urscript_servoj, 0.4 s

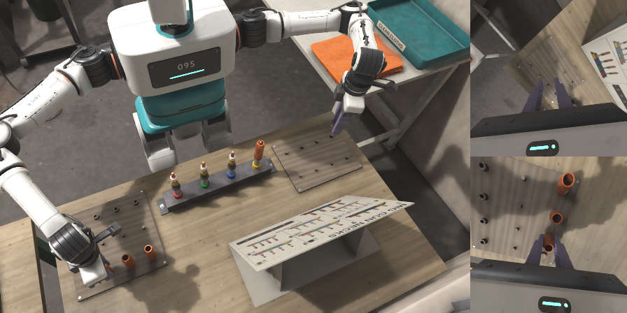R joints 98 55 -107 82 -84 81 -72, 519 -370 35, 0 0 -100, 99 14 0, 26. L joints 103 78 -85 110 100 -106 -85, 380 395 168, 0 0 -100, 87 -48 0, 29. Torso joints 353. Base. Camera 831 -149 991, -47 22 -85, 37 93 3
servoj([1.7118, 0.9531, -1.8602, 1.4295, -1.4636, 1.4122, -1.2587]) # right
rq_move(204) # right
servoj([1.8052, 1.3584, -1.4757, 1.9260, 1.7378, -1.8572, -1.4821]) # left
rq_move(196) # left
set_torso([0.353])
set_base([0.000, 0.000, 0.0000])

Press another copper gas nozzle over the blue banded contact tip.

servoj([1.7306, 0.9555, -1.8518, 1.4330, -1.4578, 1.4372, -1.2580]) # right
rq_move(254) # right
servoj([1.8053, 1.3597, -1.4755, 1.9269, 1.7379, -1.8570, -1.4825]) # left
set_base([0.000, 0.000, 0.0002])
